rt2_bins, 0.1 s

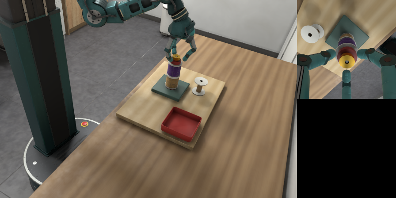R 473 224 992, 0 0 -100, -96 -27 0, 48, tips 0 -33 153, 28 16 153, -28 16 152. Base. Camera 845 -594 1520, -38 65 -65, 82 57 9

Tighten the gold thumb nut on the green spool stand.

0 128 128 128 128 128 128 174 128 129 128 127 127 128 129 127 128 128 128 128
